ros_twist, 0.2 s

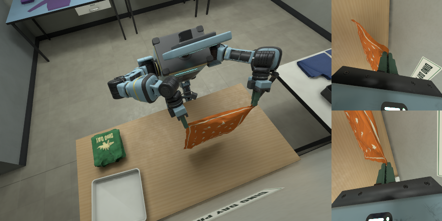R 584 -175 461, 54 17 -82, 84 -5 54, 2. L 586 188 458, 54 -19 -82, 80 -19 57, 3. Base. Camera 848 -309 1131, -48 9 -87, 31 95 -7

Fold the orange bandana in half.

right_twist: {linear: {x: -0.053, y: -0.004, z: 0.002}, angular: {x: -0.01, y: 0.18, z: 0.04}}
right_gripper: {position: 0.000}
left_twist: {linear: {x: -0.049, y: 0.006, z: 0.001}, angular: {x: 0.08, y: 0.14, z: -0.13}}
left_gripper: {position: 0.005}
cmd_vel: {linear: {x: 0.000, y: 0.000}, angular: {z: 0.00}}
